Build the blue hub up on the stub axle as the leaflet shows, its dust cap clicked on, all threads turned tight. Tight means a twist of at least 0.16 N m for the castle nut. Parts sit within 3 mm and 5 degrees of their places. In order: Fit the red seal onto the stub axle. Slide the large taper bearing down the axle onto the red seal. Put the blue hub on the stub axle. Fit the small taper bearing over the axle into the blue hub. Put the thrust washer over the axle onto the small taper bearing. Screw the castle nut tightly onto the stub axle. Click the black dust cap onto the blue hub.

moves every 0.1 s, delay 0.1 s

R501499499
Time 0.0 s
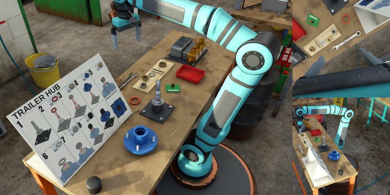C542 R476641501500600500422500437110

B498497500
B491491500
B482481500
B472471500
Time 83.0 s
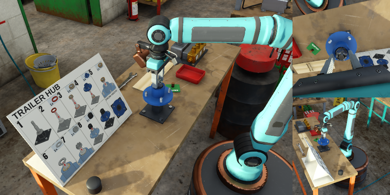C542 R510659452500600500483500401044

R501499500500423500500
R501499500500423500500
R501498499500423500500
R501499499500423500500
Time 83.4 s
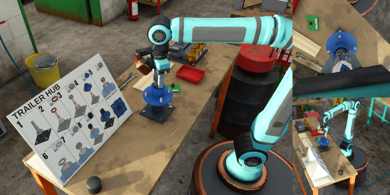C542 R510659452500600500553500415044

R501499499500423500500
R501499500500424500500
R501499500500424500500
R501499500500424500500
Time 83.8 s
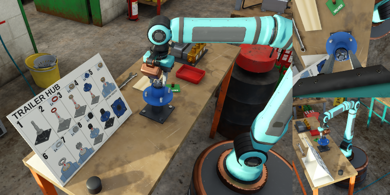C542 R510659452500600500600500492044

R501499500500423500500
R501499500501435500500
R501499500500457500500
hold
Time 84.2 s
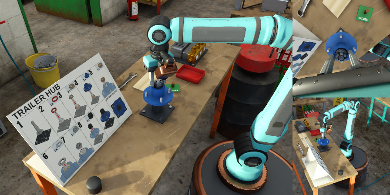C542 R510659453500600500582500557044

hold
hold
hold
R502498499501502500460
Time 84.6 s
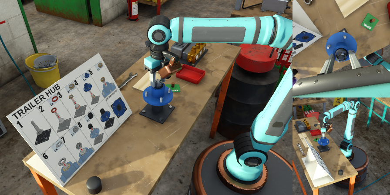C542 R510659453500600500576500565044

R502498499501504500460
R501498499500509500466
R502499500500516500500
R502499500500534500500
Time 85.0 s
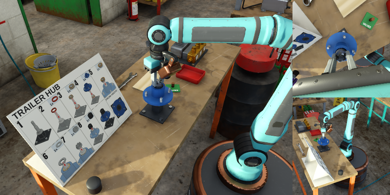C542 R510659452500600500582500557029

R502499500500552500500
R502499500500566500500
R501499500500572500500
R501499499500574500500
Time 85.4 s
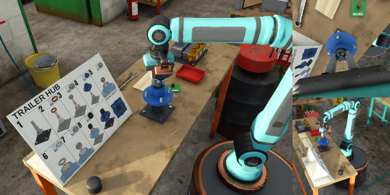C542 R510659452500600500600500503029

R501499499500575500500
R501499499500575500500
R500499500500575500500
R500499500500575500500
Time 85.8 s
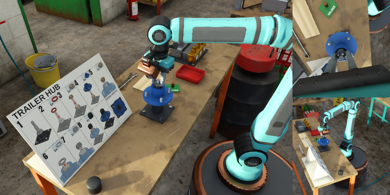C542 R510659452500600500571500429029

R500499500500575500500
R500499500500575500500
R500499500500575500500
R499499500500575500500
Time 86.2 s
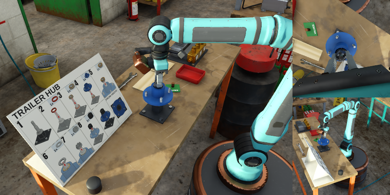C542 R510659452500600500488500401029

R499499501500575500500
R499499501500575500500
R500499501500575500500
R500499502500575501500
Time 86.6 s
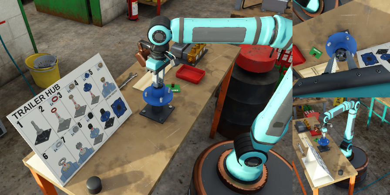C542 R510659452500600500420500441029

R500499502500575500500
R500499502500575500500
R500499502500575500500
R501499502500575500500
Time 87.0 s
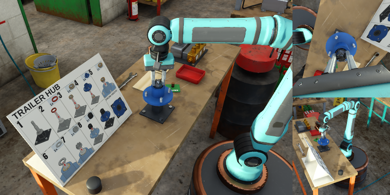C542 R510659452500600500402500517029

R501499502500575500500
R501499502500575500500
R501499502500575500500
R502499502500573500500
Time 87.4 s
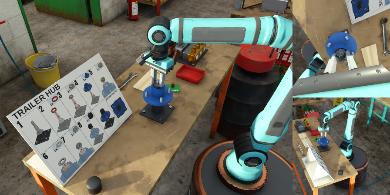C542 R510659452500600500437500577029

R502499502500557500500
hold
R502498501500515500500
hold
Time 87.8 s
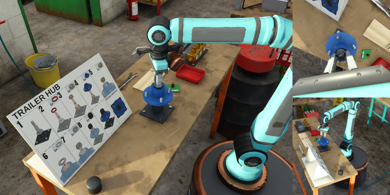C542 R510659452500600500482500598029

hold
hold
R502499500
hold
hold
hold
R501499500500500500500
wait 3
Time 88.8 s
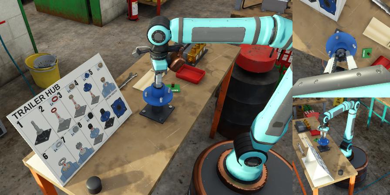C542 R510659452500600500483500598029

R501499500500500500515
hold
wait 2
R502498499500497500500
R502498500500480500500
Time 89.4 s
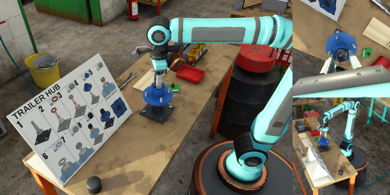C542 R510659452500600500482500598044

R502498501500459500500
R502499501500441500500
R502499501500430500500
R502499500500426501500
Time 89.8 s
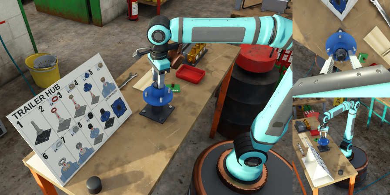C542 R510659452500600500436500577044

R502499500500424501500
R501499499501424501500
R501499499501423500500
R501499499501423500500
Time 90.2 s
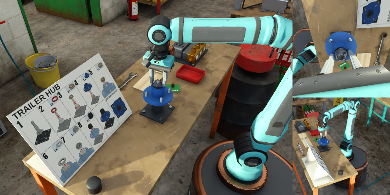C542 R510659452500600500400500506044

R501499500500423500500
R501499500500423500500
R501499500500423500500
R501499500500423500500
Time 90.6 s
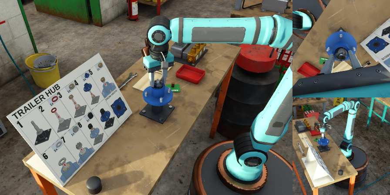C542 R510659452500600500429500430044

R502499500500424500500
R502498500500424500500
R502498499500424500500
R501498499500423500500
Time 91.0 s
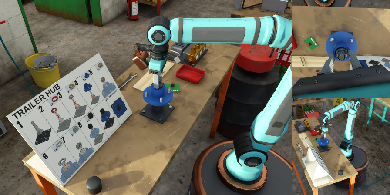C542 R510659452500600500493500400044

R501499499500423500500
R501499500500423500500
R501499500500423500500
R501499500500423500500
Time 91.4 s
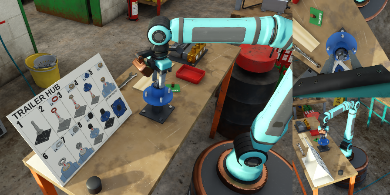C542 R510659452500600501569501428044

R501499500500423500500
R501499500500424500500
R501499500500424500500
R501499500500424500500
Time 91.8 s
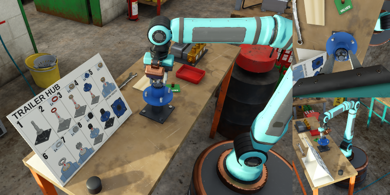C542 R510659452499600500599501513044

R501499499500435500500
R501499499500457500500
hold
hold
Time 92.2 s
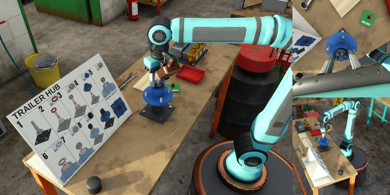C542 R510659452499600500577501564044

hold
hold
R501499500500502500460
R501499500500504500460
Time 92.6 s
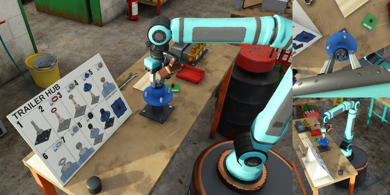C542 R510659452499600500576501565040

R501499500500509500470
R501499500500516500500
R501499500500533500500
R501499500500550500500
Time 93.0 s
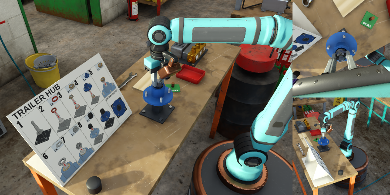C542 R510659452500600500582500557029

R501499500500564500500
R501499500500570500500
R501499500500573500500
R501499500500573500500
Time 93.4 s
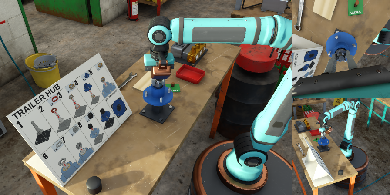C542 R510659452500600500599500485029

R501499500500573500500
R501499500500573500500
R500499500500573500500
R500499500500574501500
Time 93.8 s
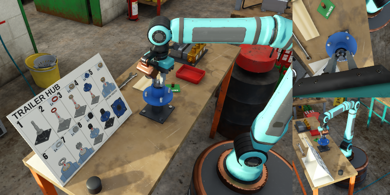C542 R510659452500600500567500425029

R500499500500574501500
R500499500500574501500
R500499501500573501500
R500499501500573501500
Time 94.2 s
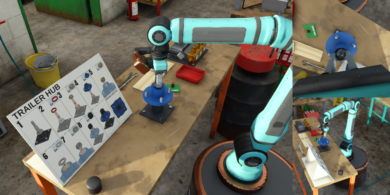C542 R510660452500600500493500400029

R500499501500573501500
R500499501500573501500
R500499501500573501500
R500499501500573501500
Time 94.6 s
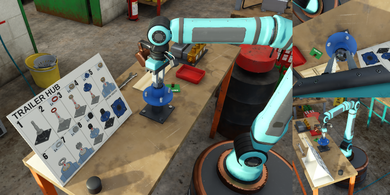C542 R510660452500600500418500442029

R500499502500574501500
R500499502500571501500
R501499502500560501500
R501499502500547501500
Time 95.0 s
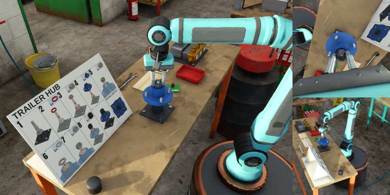C542 R510660452500600500400500507029

R501499502501536500500
R501499502501531500500
R501499502501529500500
R501499502501529501500
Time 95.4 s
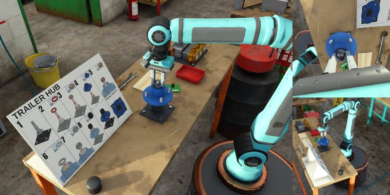C542 R510660452500600500411500546029

R501499502501529500500
R501499502501528500500
R501499502501521500500
hold
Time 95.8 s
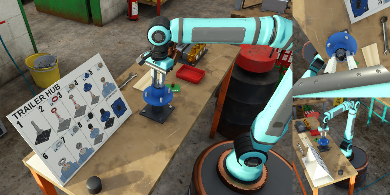C542 R510660452500600500431500572029

hold
hold
hold
R501499500500500500500
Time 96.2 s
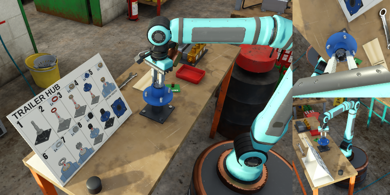C542 R510660452500600500434500575029

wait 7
R501499500500500500521
hold
hold
hold
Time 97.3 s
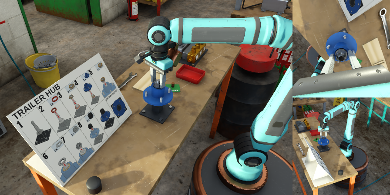C542 R510660452500600500434500575050

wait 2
R499487496502490499500
R496477490504479497500
R489480476507467495500
R481492463509459495514
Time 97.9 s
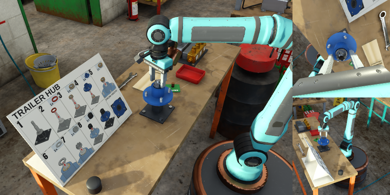C542 R509656451502600502426500567050

R475507453510455495500
R472513448510453496500
R471516447511453497500
R470516446511453498500
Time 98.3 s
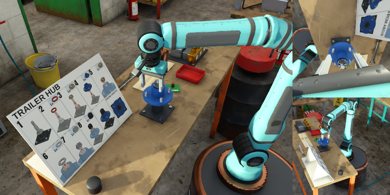C542 R500658435503599516402500519064

R469516446511453500500
R468516445511453502500
R468516445510452503500
R467516444510452505500
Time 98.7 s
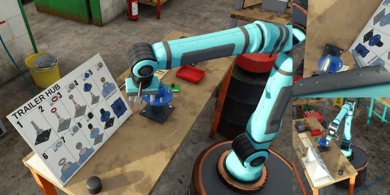C542 R492663420493596526403500474064

R467515444509452506500
R466515443509453508500
R466515442508453509500
R466515441506453510500
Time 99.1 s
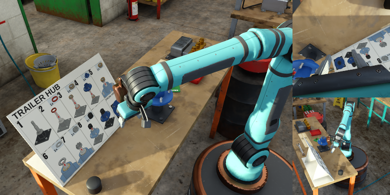C542 R481668402473592527429501429064

R466515440505452510500
R466515439504452511500
R467515438502452512500
R468515438500452512500
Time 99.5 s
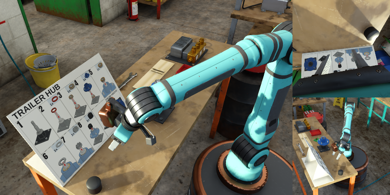C542 R470673383453587514473501404064

R469517440499453512500
R469520444498454512500
R473523457497461510500
R479522471496470508500
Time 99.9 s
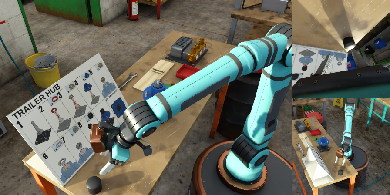C542 R461679364443581487524501403064

R487516485497482505500
hold
R498502499
hold
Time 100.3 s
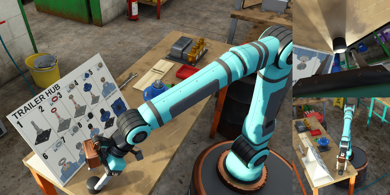C542 R456685358443578473544501410064

hold
hold
hold
R499507499
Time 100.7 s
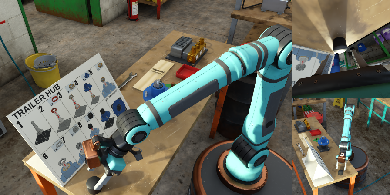C542 R456685358443577472544500410064

R497516498
R495522498
R496522498
R498518499
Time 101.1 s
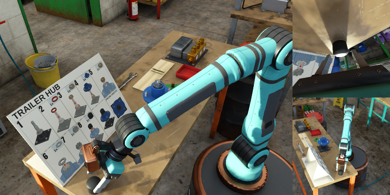C542 R454692358443578472544500410064

R500514499
hold
R501504500
hold
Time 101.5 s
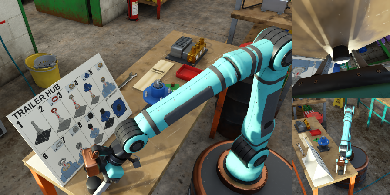C542 R454695357443577472544500410064

hold
R501499500500499500460
R501499500500499500460
R501499500500500500460
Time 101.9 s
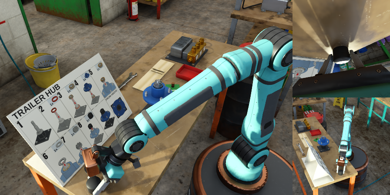C542 R454695358443577472544500410048

R501499500500500500490
R501499500500500500490
R501499499500500500490
hold
hold
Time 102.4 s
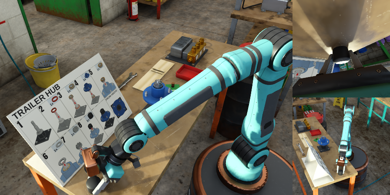C542 R454695358443578472544500410048

hold
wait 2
R513488506
R525477514500501501500
R538464524500503501500
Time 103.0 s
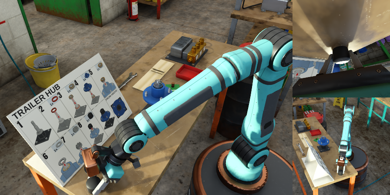C542 R455694358444578472544500410048

R544457532500505501500
R545457540500506500500
R543459546500507499500
R540461551500509500500
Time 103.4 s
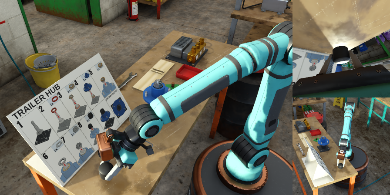C542 R468682368441577475540500408048

R537464555501510500500
R536465557501511500500
R535465558501511500500
R535465559500511500500
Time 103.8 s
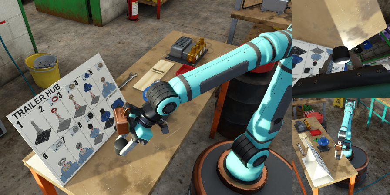C542 R480669388439577482529500404048

R535465559500511500500
R535465559500511500500
R535466559501511500500
R534466559501511500500
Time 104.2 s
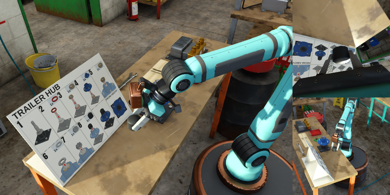C542 R491659406437577488518499402048

R534466559501511500500
R534466559501511500500
R534466559501511500500
R532471559501511500500
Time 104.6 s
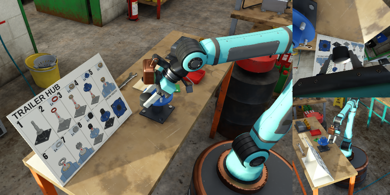C542 R500650423436577495508500400048

R527477559500511500500
R520487555500510500500
R514496551500508499500
R507503543501507499500
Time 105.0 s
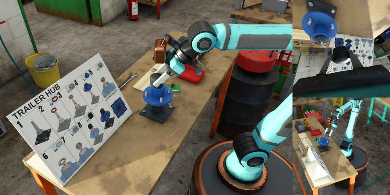C542 R508643441436577501497499400048

R503507536501505500500
R501506524
hold
hold
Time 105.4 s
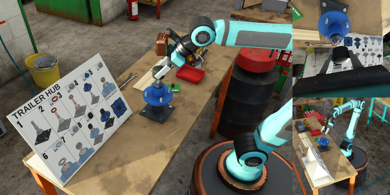C542 R509645452437577505492500400048

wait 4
R500499499
R499500499
hold
hold
